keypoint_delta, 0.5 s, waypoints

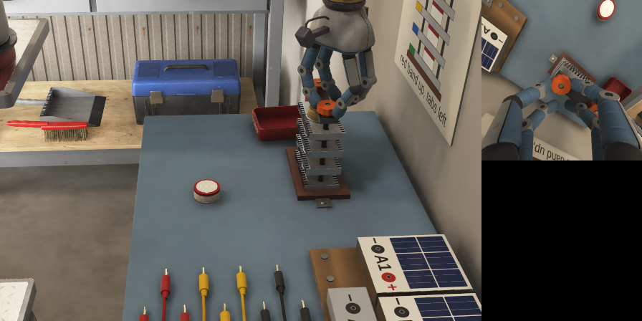R 149 453 877, 1 100 0, -70 1 71, 24, tips 19 -21 147, 18 20 147, -18 11 144, -18 -11 144. Camera 1455, 1 54 84, 100 -1 0

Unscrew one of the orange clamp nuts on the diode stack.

R495500503495500519505500482t499506498i501491498m500502501r500497501
